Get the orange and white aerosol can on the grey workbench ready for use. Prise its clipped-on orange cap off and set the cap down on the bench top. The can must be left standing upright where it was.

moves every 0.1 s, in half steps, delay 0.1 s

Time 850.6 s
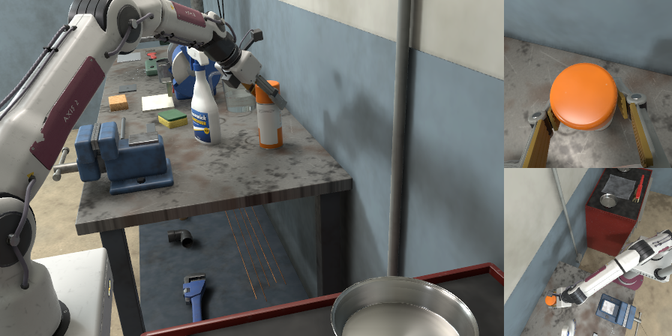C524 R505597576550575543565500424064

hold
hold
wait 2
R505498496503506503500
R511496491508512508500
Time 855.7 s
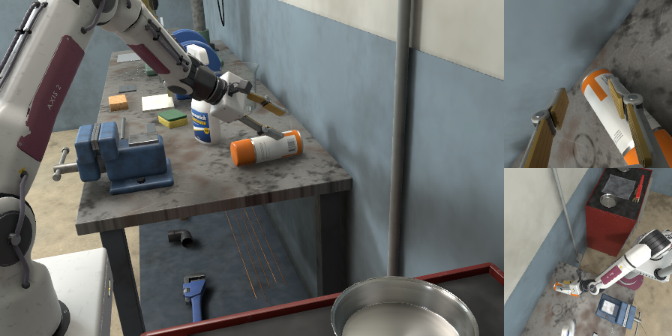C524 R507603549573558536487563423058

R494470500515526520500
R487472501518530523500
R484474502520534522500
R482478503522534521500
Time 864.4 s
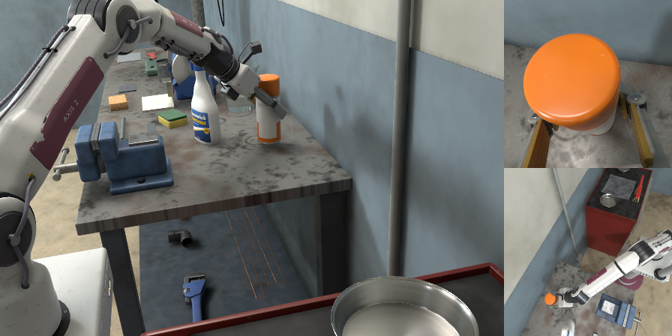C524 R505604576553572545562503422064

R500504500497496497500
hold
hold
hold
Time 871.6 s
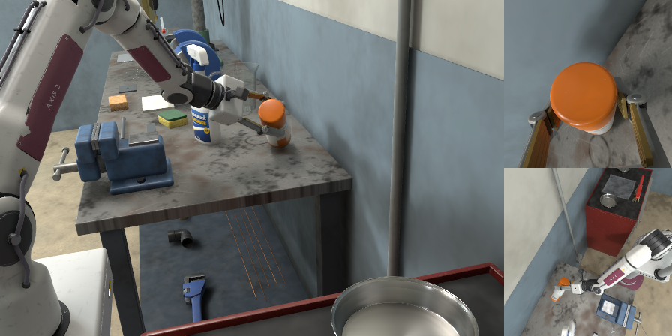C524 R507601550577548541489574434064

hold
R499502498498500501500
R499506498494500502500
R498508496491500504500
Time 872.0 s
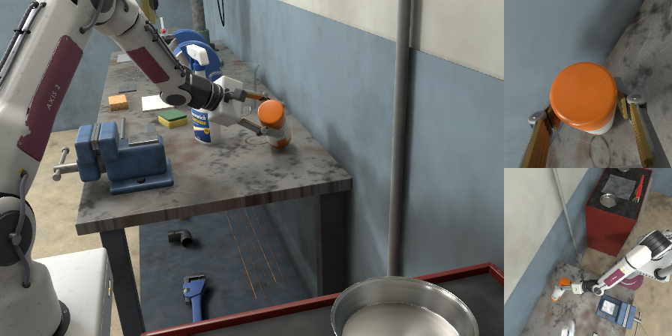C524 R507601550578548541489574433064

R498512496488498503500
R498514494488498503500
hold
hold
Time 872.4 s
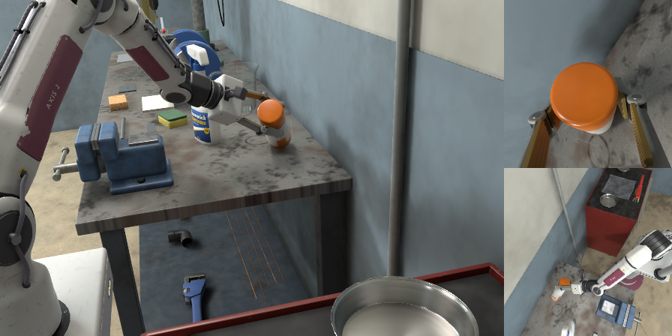C524 R507601550577549540489573432064

hold
R501514493486500502500
R501516493482500503500
hold
hold
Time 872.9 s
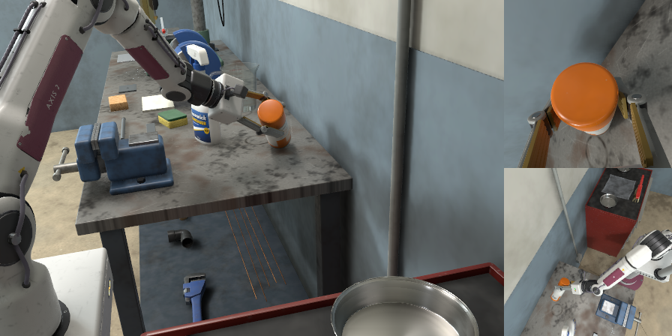C524 R507601550577551539488570430065

hold
hold
R500516494486500502500
R500516494482500503500
R498516494482500503500
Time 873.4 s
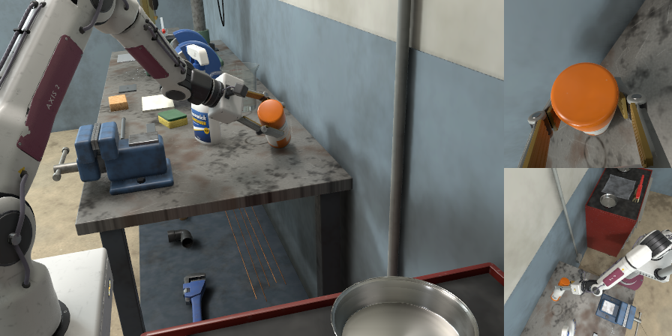C524 R507601550577552538488569429065

hold
R498518494
hold
hold
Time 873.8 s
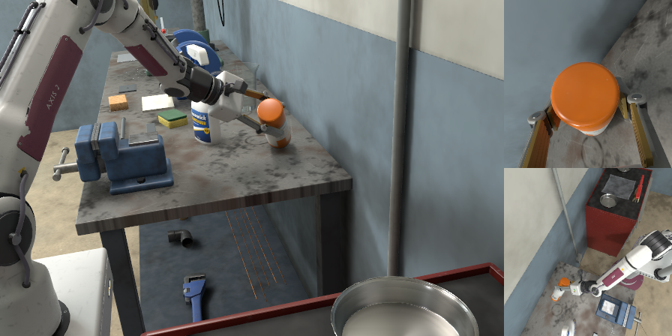C524 R507601550577553536488567427065

R505506502490494502500
R509496511488486503500
R515490520479478502500
R517486525475474502500
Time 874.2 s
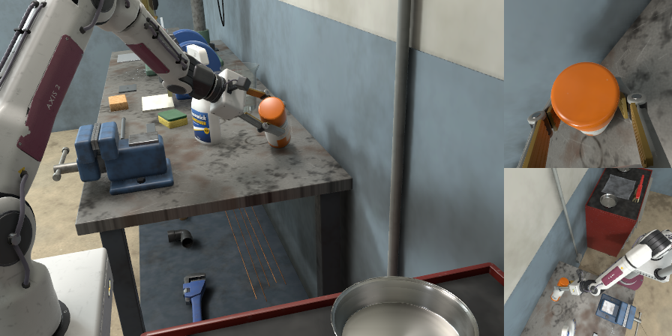C524 R509600552574556538492562422065

R517486530474472500500
R515488531473470498500
R512488534474470495500
R510490535474470494500
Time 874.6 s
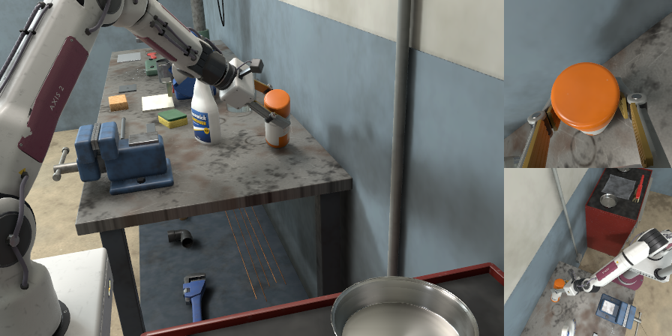C524 R511597557567563540506548413065

R506490536474468494500
R502492536474468494500
R498492538473468492500
R496494536472468490508
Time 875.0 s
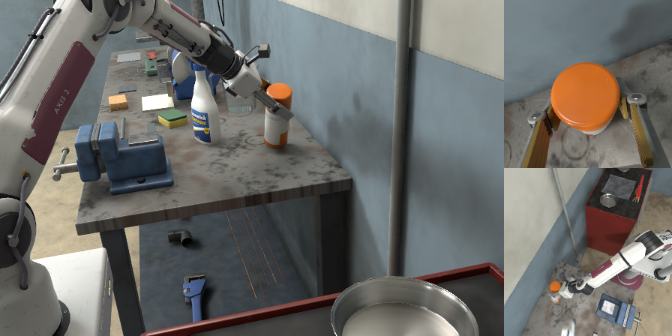C524 R512596562562568540522534409065

R494496537473468487500
R490498534473468487500
R486498534475468487500
R483500533475468487500
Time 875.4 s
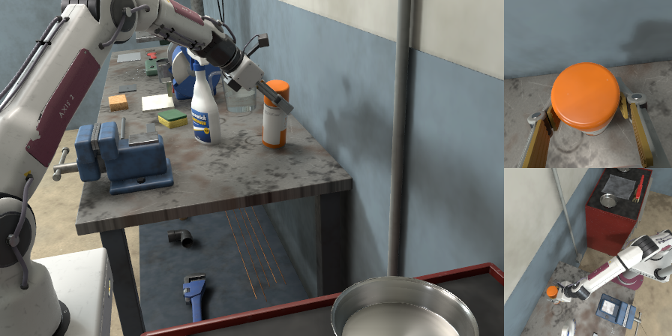C524 R510595569558571540542516410065

R481502532477468486500
R477502529476468484500
R478502524479472485500
R482502518484478487500
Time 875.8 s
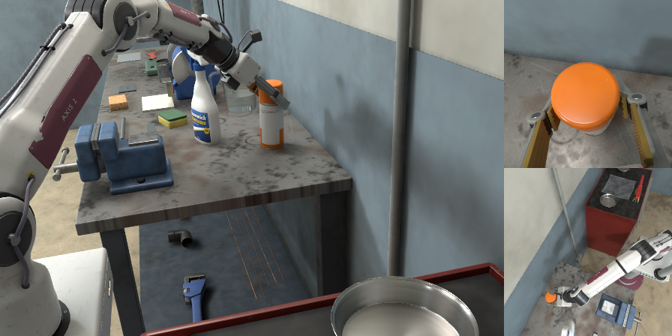C524 R506596575557572540561496421065

R488502512497486497500
R493504505510494509500
R498506501514498512500
R500506500510500509500
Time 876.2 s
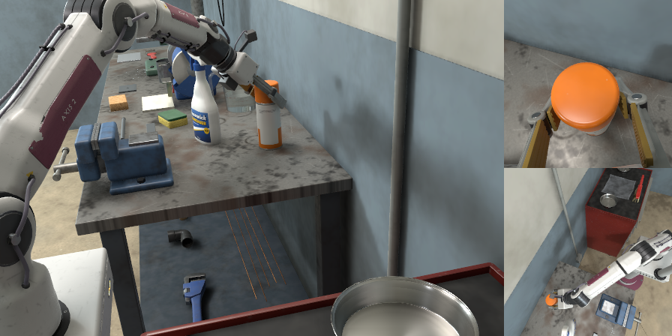C524 R505597576554571544565498424065

hold
R500504500501500502521
hold
hold
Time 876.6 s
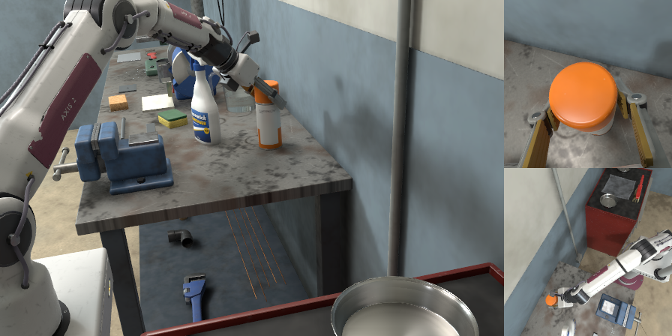C524 R505597576553571546565500424065

hold
hold
hold
hold
R500488500
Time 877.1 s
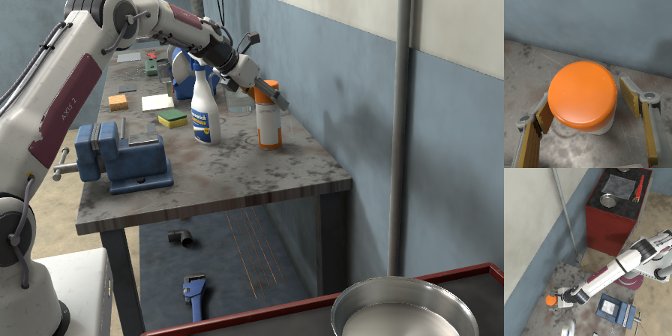C524 R505597576553572546565500424086

R500472500
R500458500
R500456500
R500468500
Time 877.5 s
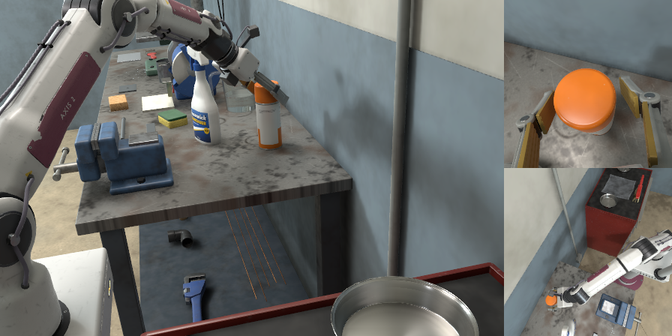C524 R505591576553572546565500424086

hold
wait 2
R500500500500500500474
hold
hold
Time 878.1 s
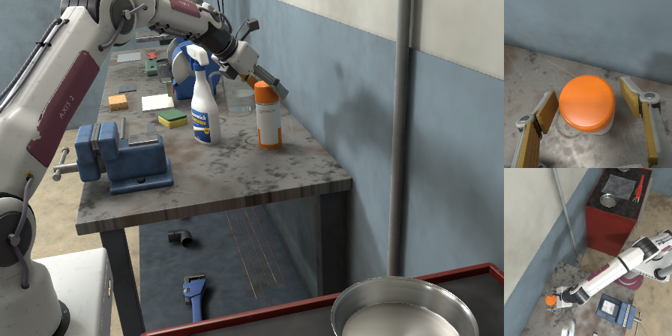C524 R505589576553572546565500424086

hold
hold
hold
R500496500500500500495
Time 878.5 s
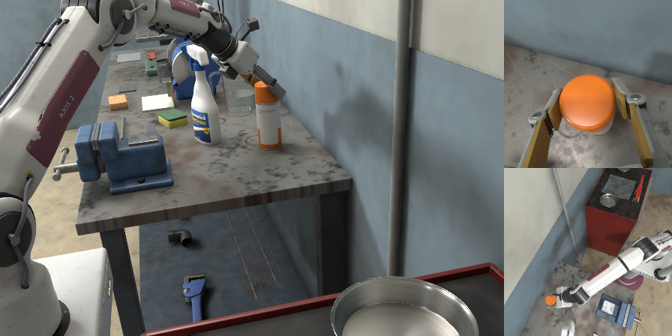C524 R505589576553572546565500424063

R500488500
R500476500
R500462500
R500452500
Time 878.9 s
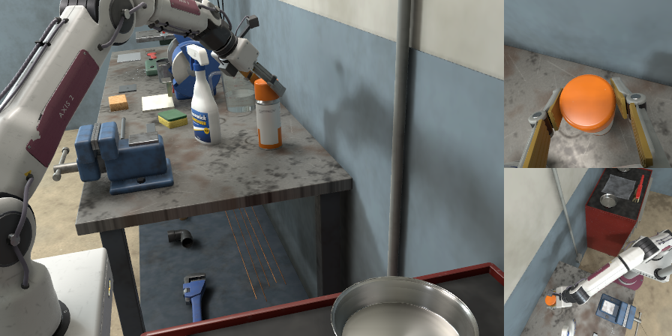C524 R505586576553572546565500424063

R500446500
R500452500
R500470500
hold
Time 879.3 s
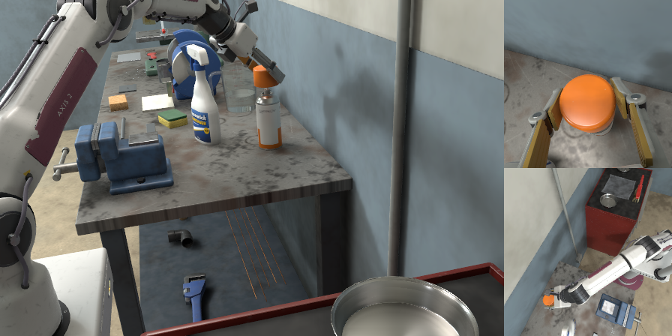C524 R505578576553572546565500424063

hold
hold
R498498484500502500500
R496496465
R493492442
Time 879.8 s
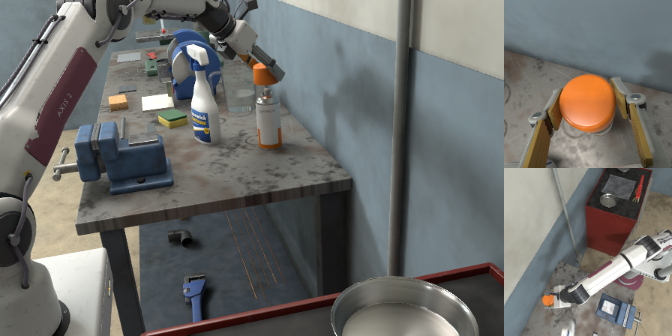C524 R504577575553572545565500424063

R492494428500502500500
R489502411500504500500
R489516401498506501500
R489540396498506501500
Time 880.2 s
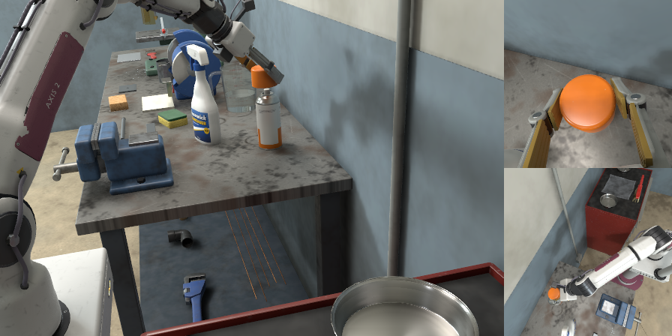C524 R503577561554571545564500423063

R492564402498506501500
R492590419498506501500
R494606438498506501500
R494614459498506501500
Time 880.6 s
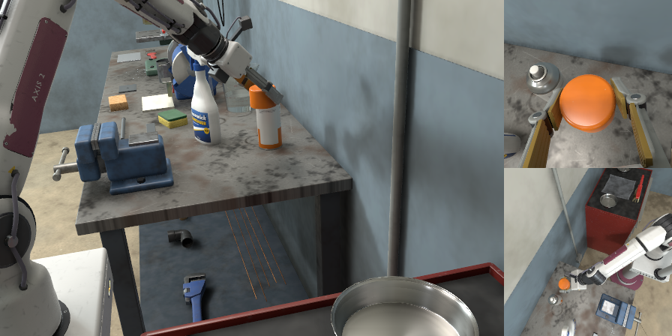C524 R502589545556571543561500421063

R495612472
R498604484
R498598490
R500584496
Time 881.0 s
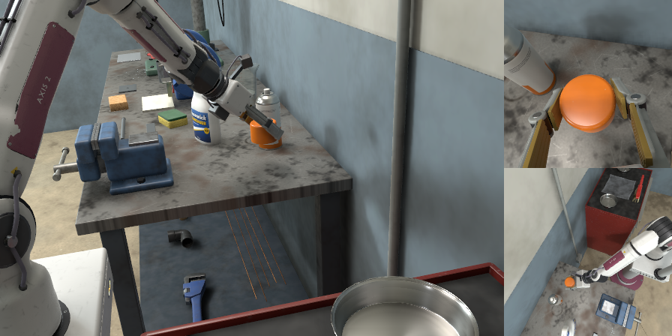C524 R501608540556572541560499420063

R499572498
R499552498
R499540498
R500522500
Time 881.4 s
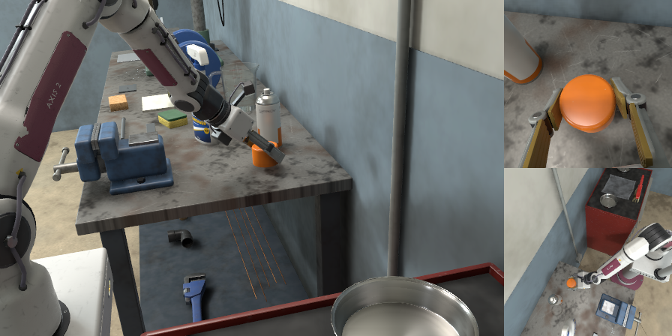C524 R501620540556572541559499420063

hold
hold
hold
R500500500500500500532
hold
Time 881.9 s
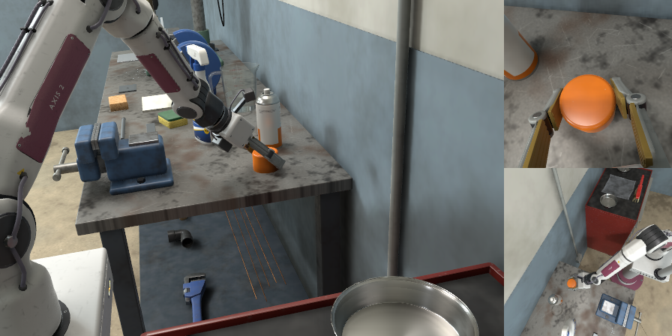C524 R501622540556572541560500420063

hold
hold
hold
hold
